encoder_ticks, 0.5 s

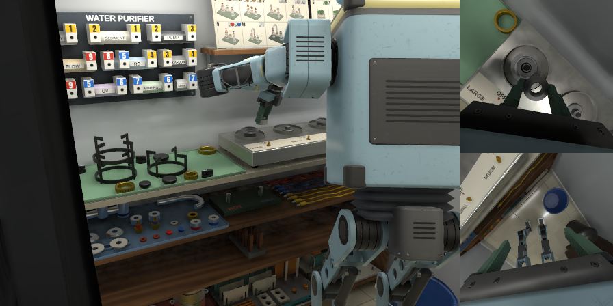R joints 111 30 -73 133 -79 103 -76, 310 -97 1053, 0 0 -100, 0 -100 0, 110. L joints 86 54 -70 114 -122 104 -67, 479 325 923, 17 29 -94, 86 -52 -1, 47. Torso joints 448. Base. Camera -1009 421 1287, 95 2 -33, 2 -100 1
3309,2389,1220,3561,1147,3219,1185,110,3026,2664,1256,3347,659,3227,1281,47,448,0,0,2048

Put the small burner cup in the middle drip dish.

3309,2389,1220,3561,1147,3219,1185,110,3077,2492,1212,3205,618,3157,1073,39,448,0,0,2048
